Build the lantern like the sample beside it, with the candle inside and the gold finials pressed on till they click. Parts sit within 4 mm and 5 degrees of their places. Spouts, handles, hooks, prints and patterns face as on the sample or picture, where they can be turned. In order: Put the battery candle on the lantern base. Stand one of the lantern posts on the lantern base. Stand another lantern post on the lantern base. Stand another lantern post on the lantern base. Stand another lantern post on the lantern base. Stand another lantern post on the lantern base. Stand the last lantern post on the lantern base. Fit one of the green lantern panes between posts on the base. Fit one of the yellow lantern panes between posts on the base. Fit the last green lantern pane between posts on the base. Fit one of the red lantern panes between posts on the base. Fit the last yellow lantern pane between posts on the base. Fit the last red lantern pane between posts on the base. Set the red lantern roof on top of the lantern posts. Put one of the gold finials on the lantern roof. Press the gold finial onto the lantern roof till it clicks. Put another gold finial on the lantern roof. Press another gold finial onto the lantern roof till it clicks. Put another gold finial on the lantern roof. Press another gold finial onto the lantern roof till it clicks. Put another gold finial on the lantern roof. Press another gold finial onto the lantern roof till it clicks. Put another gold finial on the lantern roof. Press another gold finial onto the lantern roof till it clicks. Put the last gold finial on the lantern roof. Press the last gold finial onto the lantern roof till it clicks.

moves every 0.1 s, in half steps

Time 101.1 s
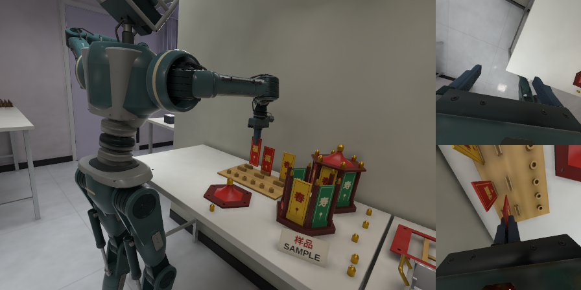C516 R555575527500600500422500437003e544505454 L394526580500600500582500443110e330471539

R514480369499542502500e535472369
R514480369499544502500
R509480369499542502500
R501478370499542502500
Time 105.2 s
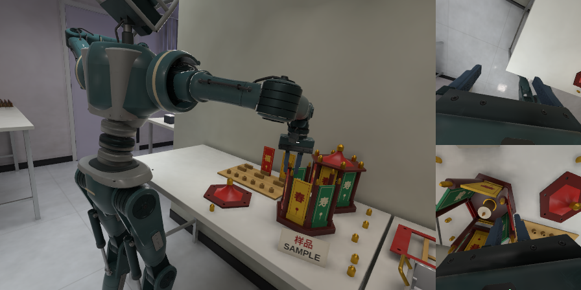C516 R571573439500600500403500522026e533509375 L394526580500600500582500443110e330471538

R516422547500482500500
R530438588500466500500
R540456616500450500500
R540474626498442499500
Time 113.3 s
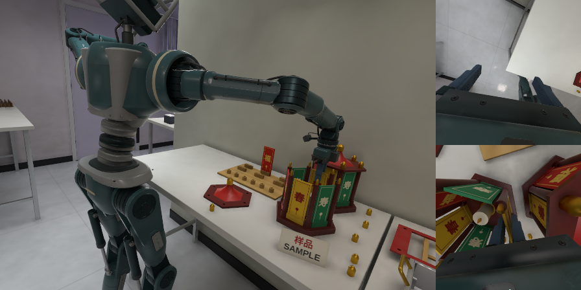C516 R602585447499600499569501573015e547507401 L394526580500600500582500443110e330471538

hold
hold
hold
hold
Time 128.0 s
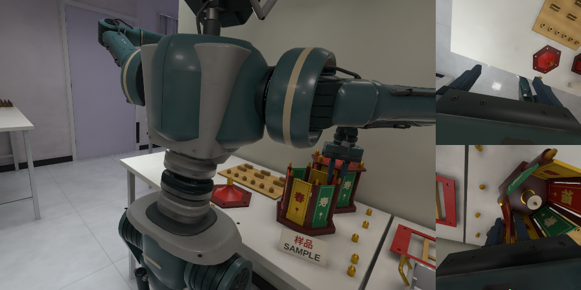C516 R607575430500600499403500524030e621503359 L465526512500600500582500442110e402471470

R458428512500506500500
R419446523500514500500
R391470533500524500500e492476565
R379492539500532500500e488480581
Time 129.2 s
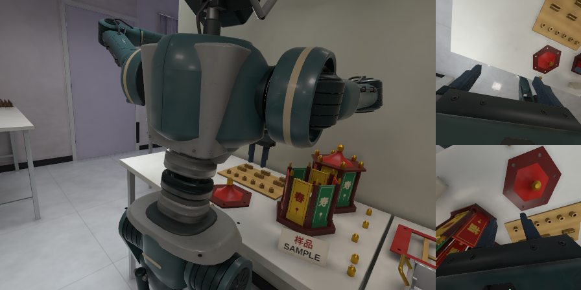C516 R540578456500600499436501577050e599503409 L465526512500600500582500442110e402471470

R395544552502530501500e415528580
R403548548503526499500
R428550536503516499500
R457546521502508501500
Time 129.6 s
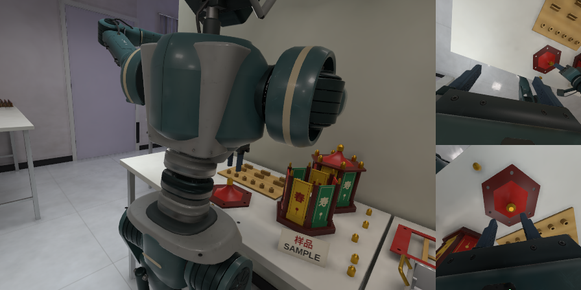C516 R522588465500600500449500586050e582510423 L465526512500600500582500442110e402471471

R483534510
R497520505
R502508501
hold
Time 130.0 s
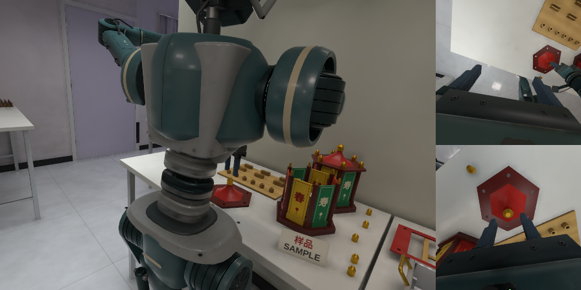C516 R521592465500600500449500586050e579513424 L465526512500600500582500442110e402471471

hold
hold
R500500500
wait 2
R502516501
R503532499498498499500
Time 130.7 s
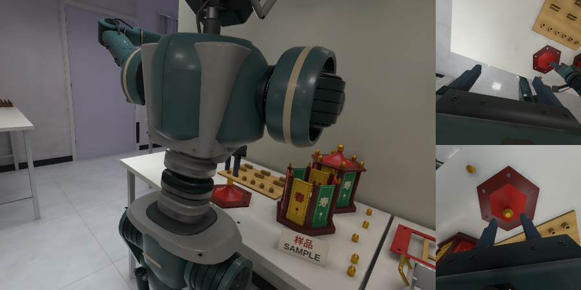C516 R521593465500600500449500586050e579514424 L465526512500600500582500442110e402471471

R503548499
R502554501498500499460
R500544500500500500460
R500526500500500500460
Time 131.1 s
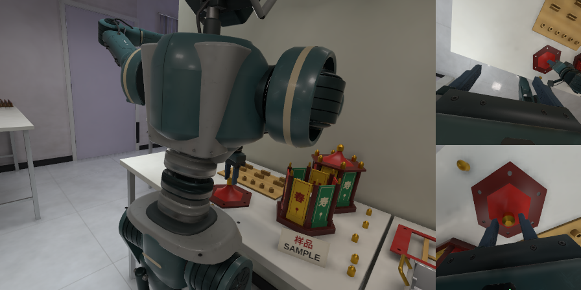C516 R521603465501600499449501586038e577519424 L465526512500600500582500442110e402471471

R502510501500500500462
R500504500
hold
hold
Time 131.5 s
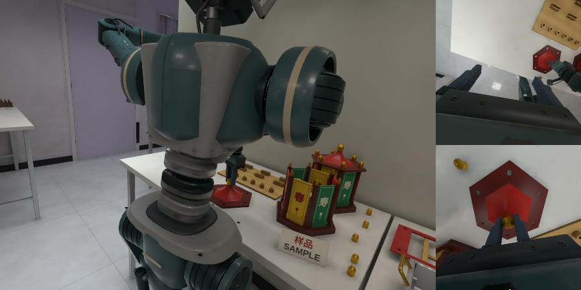C516 R521604465501600499449501586025e577520424 L465526512500600500582500442110e402471471

R501480498
R502454497
R511418498
R523394491
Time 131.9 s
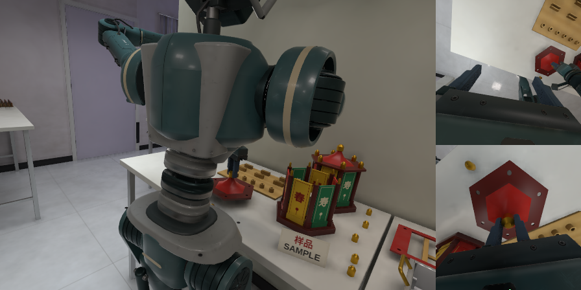C516 R523592465501600499449501586025e579515423 L465526512500600500582500442110e402471471

R542380485
R559380477
R567382473
R569386469
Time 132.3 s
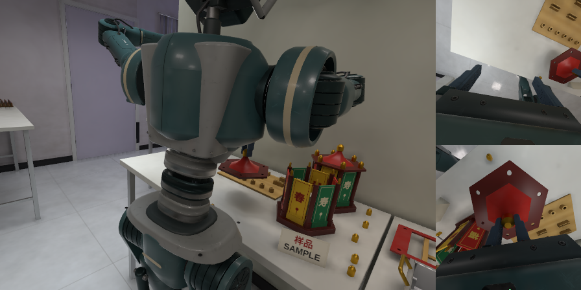C516 R535567460501600499449501586025e591501416 L465526512500600500582500442110e402471471

R575392468500500500500
R587400467
R606424468
R619452470499500502500e561482411
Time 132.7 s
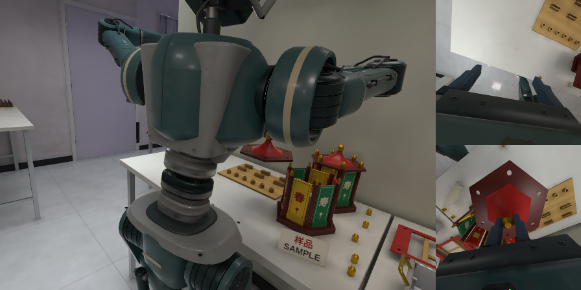C516 R555549454500600500449501586025e604491401 L465526512500600500582500442110e402471471

R628478471e553494410
R626494471
R601510472
R570520472
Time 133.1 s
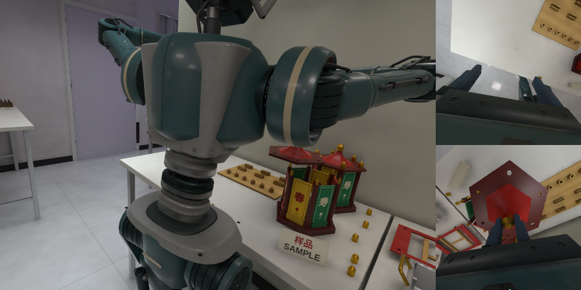C516 R578549448499600499449500586025e614492384 L465526512500600500582500442110e402471471

R536520479
R516514487
R504506493
hold
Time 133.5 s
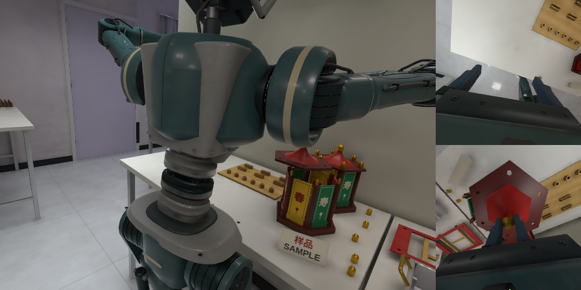C516 R582551446500600499449501586025e616494379 L465526512500600500582500442110e402471471

hold
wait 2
R510500485
R520500470
R527502456
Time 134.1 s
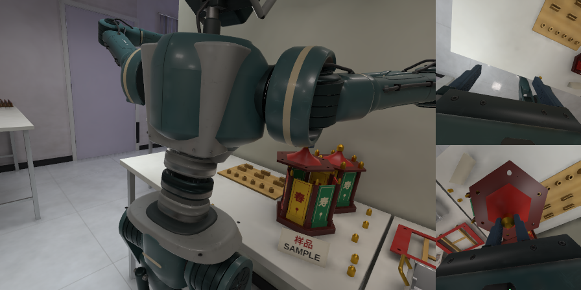C516 R584552443500600499449501586025e617494376 L465526512500600500582500442110e402471471

R530502452
R525506459499498497500
R518512473
R509518487500500500500
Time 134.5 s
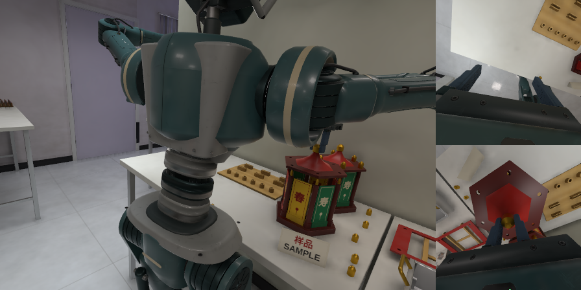C516 R589553435501600499448501585025e620496367 L465526512500600500582500442110e402471471

R502520497
R500522500
R500522500
R498520499
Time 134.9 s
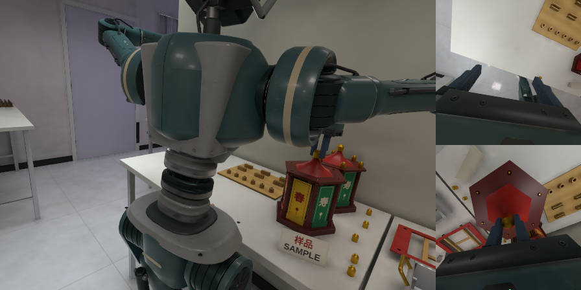C516 R590558434500600499448501585025e620498366 L465526512500600500582500442110e402471471

R499516497
R501510498
hold
hold
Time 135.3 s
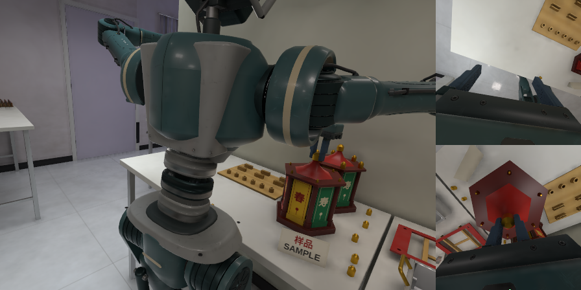C516 R589560434500600499448501585025e620499366 L465526512500600500582500442110e402471471

hold
R500502500
R500502500500500500520
hold
R500500500
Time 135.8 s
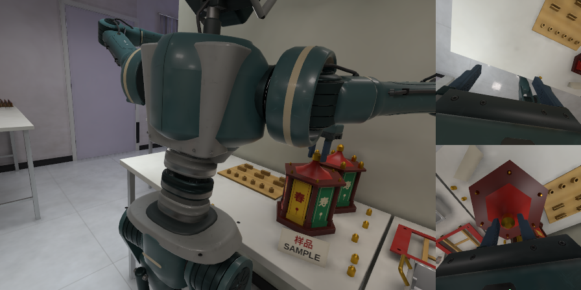C516 R590560434500600499448501585043e620499366 L465526512500600500582500442110e402471471

hold
hold
hold
R500482500
R504462498500502500495
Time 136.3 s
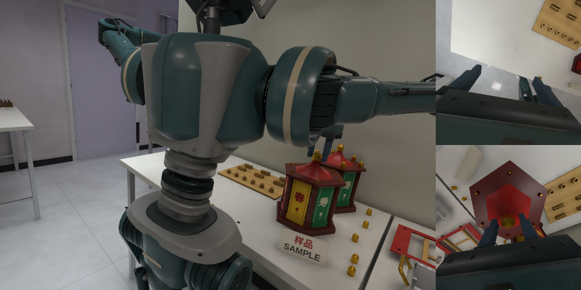C516 R589559434500600499448501585045e620498366 L465526512500600500582500442110e402471471

R521444487500504500500e499476480
R541442475500508500500e501478460
R569478459500520500500e503496439
R587524446500532500500e503520425
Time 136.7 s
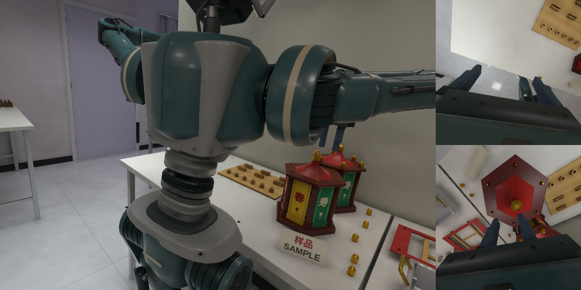C516 R598549430500600500455501589040e620495358 L465526512500600500582500442110e402471471

R590562445500538500500e501532423
R581582448500538500500e498534436
R569596455500538500500e496532452
R562602458500540500500
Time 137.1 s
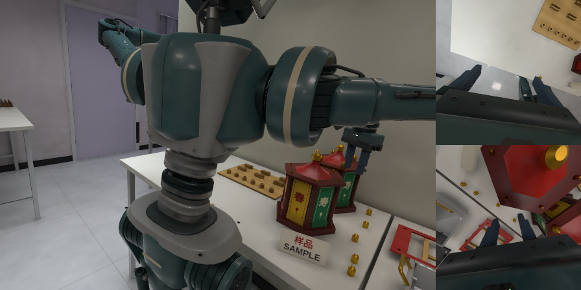C516 R615565419500600500481500598040e620502344 L465526512500600500582500442110e402471471

R552606458500540500500
R541610458501538498500
R520610460501534498500
R501606467501530498500
